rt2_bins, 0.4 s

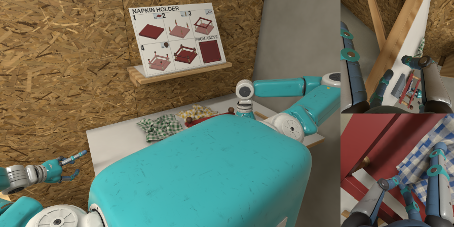R 212 -433 64, -17 4 -98, 95 -24 -18, 0, tips 0 -1 123, 81 0 120, 0 10 127, -80 0 120. L 534 189 34, 36 -80 -49, 86 9 50, 26, tips 0 20 123, 94 0 110, 0 -20 123, -92 0 112. Base. Camera -207 231 603, 72 -50 -49, -59 -81 -4

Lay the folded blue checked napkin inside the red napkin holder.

0 127 131 126 136 133 128 255 128 128 128 128 128 128 128 128 128 128 128 128 128 128 128 128 128 128 203 128 128 128 128 128 128 128 128 128 128 128 128 128 128 128
